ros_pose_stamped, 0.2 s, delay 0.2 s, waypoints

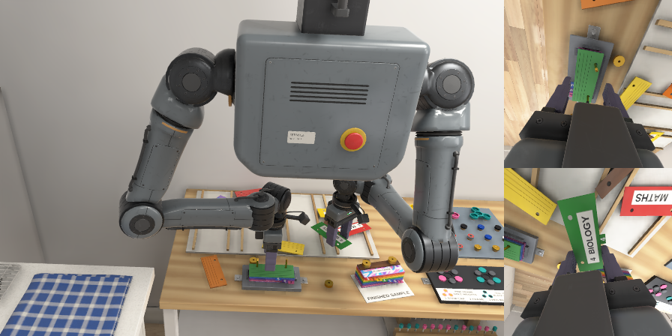R 235 -154 848, 1 -1 -100, 61 -79 1, 49. L 142 56 841, 0 0 -100, 100 0 0, 62. Base. Camera -809 143 1692, 86 -2 -51, 0 -100 5
right_pose: {position: {x: 0.2349, y: -0.1535, z: 0.8485}, orientation: {x: 0.947, y: 0.321, z: 0.001, w: 0.004}}
right_gripper: {position: 0.0492}
left_pose: {position: {x: 0.1422, y: 0.0558, z: 0.8407}, orientation: {x: 0.708, y: 0.706, z: 0.002, w: 0.001}}
left_gripper: {position: 0.0622}
base: {forward: 0.0000, left: 0.0000, turn_left: 0.000}

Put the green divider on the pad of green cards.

right_pose: {position: {x: 0.2105, y: -0.0954, z: 0.8478}, orientation: {x: 0.999, y: 0.041, z: 0.004, w: -0.001}}
right_gripper: {position: 0.0433}
left_pose: {position: {x: 0.1755, y: 0.1335, z: 0.8494}, orientation: {x: 0.708, y: 0.707, z: -0.002, w: -0.001}}
left_gripper: {position: 0.0572}
base: {forward: 0.0000, left: -0.0005, turn_left: 0.000}
